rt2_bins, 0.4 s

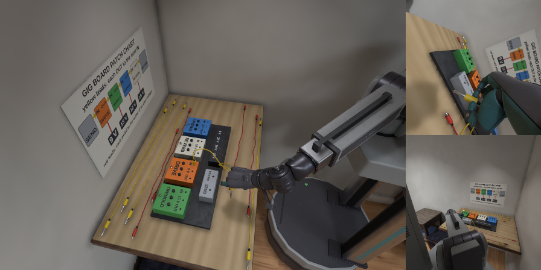R 531 357 112, 27 -39 -88, 94 29 16, 0, tips 18 36 104, 19 59 105, 7 33 70, -8 29 64, -17 31 56. Base. Camera 463 849 902, 24 -65 -72, -94 -34 -1

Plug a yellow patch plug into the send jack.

0 138 128 139 95 122 131 255 128 128 128 128 128 128 128 128 128 128 128 128 128 128 128 128 128 128
